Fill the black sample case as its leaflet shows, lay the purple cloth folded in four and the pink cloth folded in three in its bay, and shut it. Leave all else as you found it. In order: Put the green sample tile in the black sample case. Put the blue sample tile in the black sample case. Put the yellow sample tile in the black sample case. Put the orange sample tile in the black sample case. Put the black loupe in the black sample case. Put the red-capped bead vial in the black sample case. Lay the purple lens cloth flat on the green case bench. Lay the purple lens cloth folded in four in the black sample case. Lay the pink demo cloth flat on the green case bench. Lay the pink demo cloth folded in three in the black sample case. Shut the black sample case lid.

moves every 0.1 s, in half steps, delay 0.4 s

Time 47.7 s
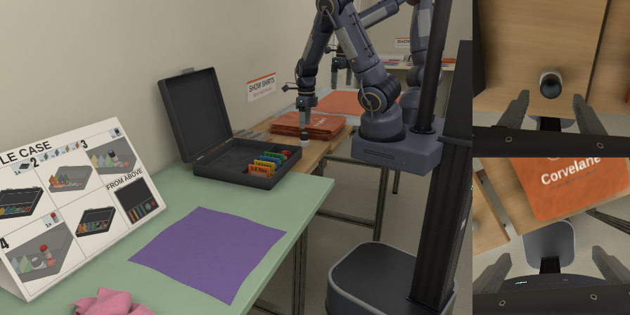C521 R614574643500600500571500570110e684480639 L568607602500600500547500588059e578488553

L502504498
hold
L502498500500500500460
L502498500500500500460
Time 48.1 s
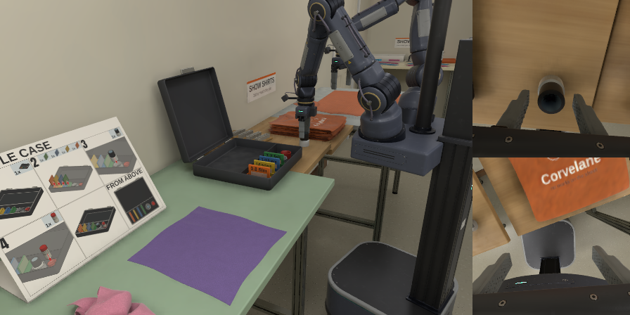C521 R614574643500600500571500570110e684480639 L568616602500600500547500588059e574492560

L502498498500500500460
L502498498500500500460
L500500498500500500463
L500500500
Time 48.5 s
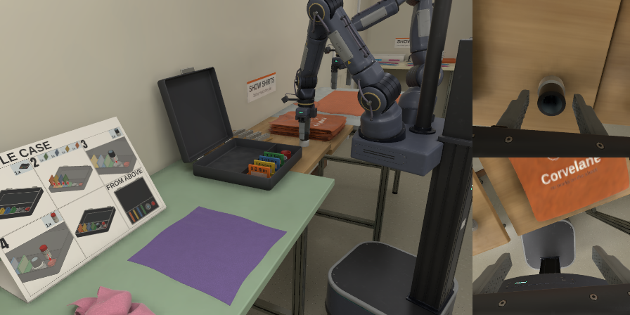C521 R614574643500600500571500570110e684480639 L568617602500600500547500588059e573492560

hold
hold
hold
hold
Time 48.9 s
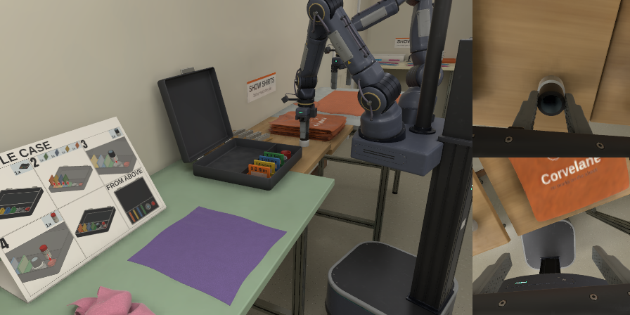C521 R614574643500600500571500570110e684480639 L568617602500600500547500588034e573492560

hold
L502476498
L502448498
L501422494
L497410487
L479424463
L463450437500498502500
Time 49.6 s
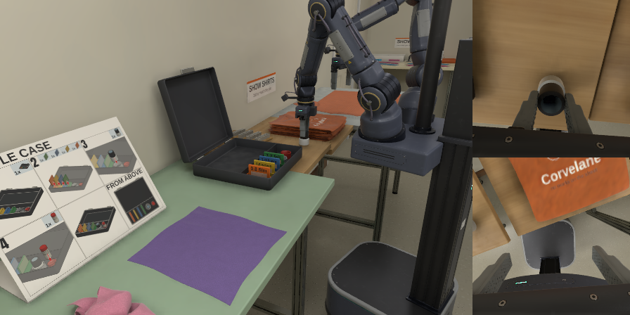C521 R614574643500600500571500570110e684480639 L568613602500600500547500588034e574491559

L452480420
L447496413
L446504410
L446504410
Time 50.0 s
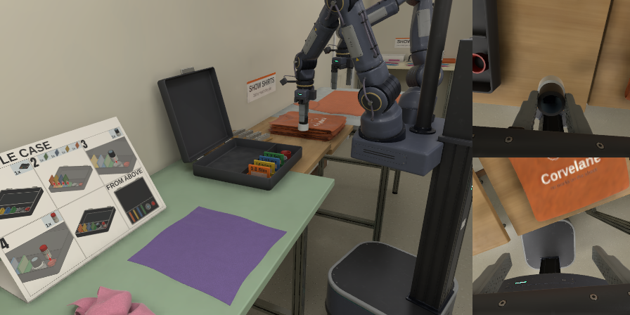C521 R614574643500600500571500570110e684480639 L564597597500600500547500588034e584485544

L446504410
L447504413
L452504422
L458502429
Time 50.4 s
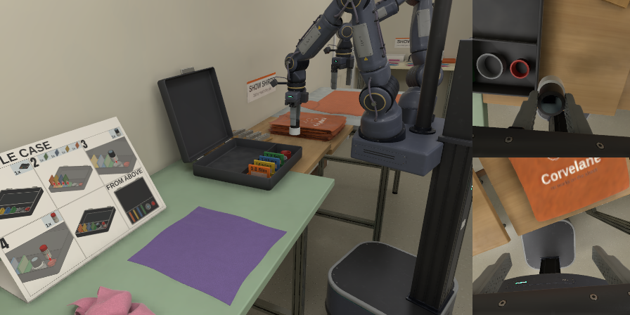C521 R614574643500600500571500570110e684480639 L553596578500600500546500589034e590484534

L469502446
L481500463
L492500482
hold
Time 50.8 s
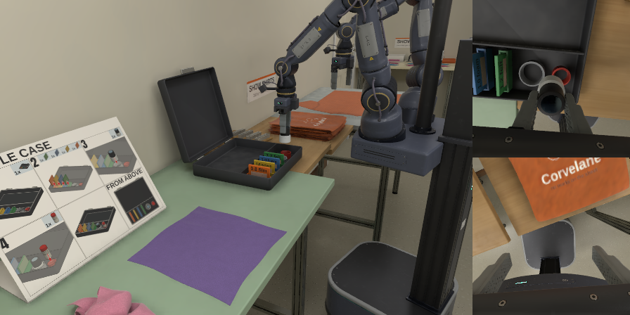C521 R614574643500600500571500570110e684480639 L541597560500600500546500589034e591484531

hold
hold
hold
hold
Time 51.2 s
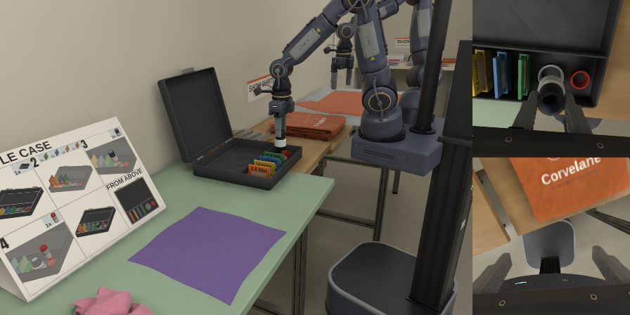C521 R614574643500600500571500570110e684480639 L537598553500600500546500589034e589484531

L504496501
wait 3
L502516500
L502536500
L502546498
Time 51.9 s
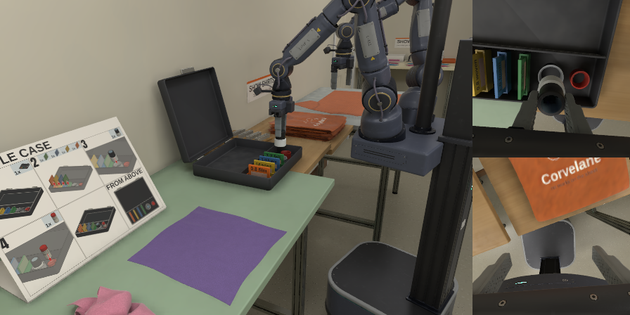C521 R614574643500600500571500570110e684480639 L537598553500600500546500589034e590484531

L502546498500502500500
L502542498
L502536498500500500500
L502532500
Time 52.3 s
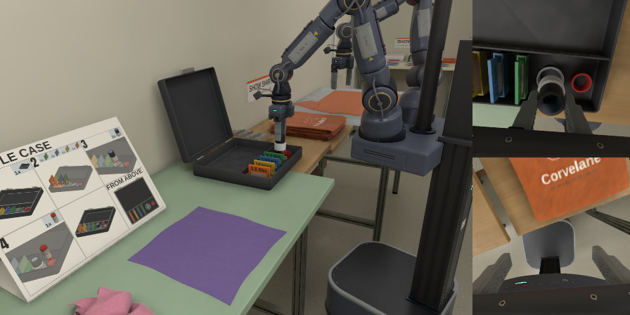C521 R614574643500600500571500570110e684480639 L537603553500600500546500589034e587485532

L502526500500500500514
L502514498
hold
L502498500
